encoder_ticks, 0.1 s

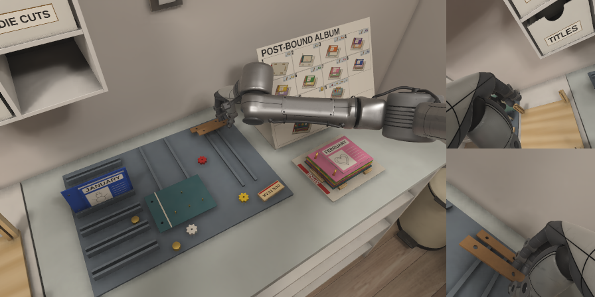R joints 24 48 -32 89 23 -63 56, 684 -448 839, 0 0 -100, 93 -36 0, 16, tips 16 34 134, 25 66 135, 7 66 136, -11 59 132. L joints 64 64 -48 117 58 -85 63, 673 250 1166, 0 0 -100, -100 0 0, 104, tips 9 10 133, 25 -112 135, 7 -113 135, -11 -113 131. Torso joints 789. Base. Camera 280 118 1473, 40 -54 -74, -81 -59 0
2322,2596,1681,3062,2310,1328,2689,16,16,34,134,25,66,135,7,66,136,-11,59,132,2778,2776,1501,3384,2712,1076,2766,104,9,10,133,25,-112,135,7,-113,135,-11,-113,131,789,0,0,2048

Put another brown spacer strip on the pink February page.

2317,2618,1696,3092,2370,1320,2667,1,16,42,132,24,61,135,7,62,135,-11,60,132,2778,2776,1501,3384,2712,1076,2766,104,9,10,133,25,-112,135,7,-113,135,-11,-113,131,789,0,0,2048
